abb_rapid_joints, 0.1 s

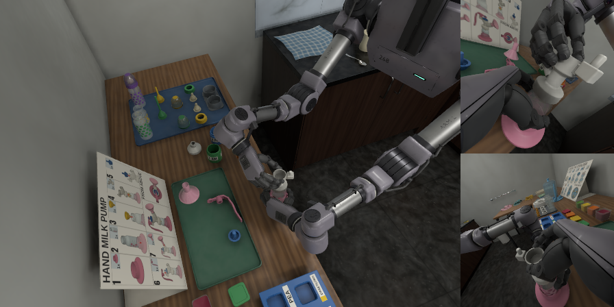R joints 44 -5 69 63 -106 -5, 553 -20 987, -64 51 -58, 63 78 0, 34, tips 16 22 124, 23 70 125, 5 71 125, -12 63 121, -32 66 109. L joints 40 -6 51 66 -90 -14, 546 -21 882, -62 -66 -42, -73 68 0, 51, tips 15 -13 124, 23 -78 125, 5 -79 125, -11 -40 66, -27 -37 59. Torso joints 453. Base. Camera 910 308 1733, -30 -53 -79, -82 57 -7
T_ROB_R: MoveAbsJ [43.5,-4.8,69.2,62.7,-105.8,-5.2], vmax, fine, tool0;
T_ROB_R: g_MoveTo 33.6;
T_ROB_R: Set_thumb [15.9,21.7,124.1];
T_ROB_R: Set_index [22.5,69.8,125.5];
T_ROB_R: Set_middle [5.0,70.9,124.9];
T_ROB_R: Set_ring [-12.2,63.0,121.2];
T_ROB_R: Set_little [-32.0,65.9,108.7];
T_ROB_L: MoveAbsJ [40.0,-6.1,50.9,65.9,-90.1,-14.4], vmax, fine, tool0;
T_ROB_L: g_MoveTo 50.8;
T_ROB_L: Set_thumb [14.8,-12.7,124.5];
T_ROB_L: Set_index [23.3,-77.8,125.4];
T_ROB_L: Set_middle [5.0,-79.3,125.1];
T_ROB_L: Set_ring [-11.3,-40.2,65.5];
T_ROB_L: Set_little [-27.0,-37.4,59.1];
Set_torso [453.5];
Set_base [0.0,0.0,0.0];

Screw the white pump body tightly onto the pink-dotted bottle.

T_ROB_R: MoveAbsJ [46.6,-5.2,63.6,62.8,-108.2,-9.1], vmax, fine, tool0;
T_ROB_R: g_MoveTo 19.0;
T_ROB_R: Set_thumb [21.5,65.8,105.0];
T_ROB_R: Set_index [20.6,43.8,116.0];
T_ROB_R: Set_middle [5.0,55.1,119.1];
T_ROB_R: Set_ring [-12.2,59.4,120.0];
T_ROB_R: Set_little [-36.0,64.6,108.5];
T_ROB_L: MoveAbsJ [43.3,-6.2,45.2,65.9,-91.9,-17.9], vmax, fine, tool0;
T_ROB_L: g_MoveTo 45.3;
T_ROB_L: Set_thumb [14.9,-18.0,124.1];
T_ROB_L: Set_index [23.4,-76.2,125.3];
T_ROB_L: Set_middle [5.0,-76.2,125.0];
T_ROB_L: Set_ring [-11.4,-40.2,65.9];
T_ROB_L: Set_little [-27.1,-37.4,59.5];
Set_base [-0.1,0.0,0.0];
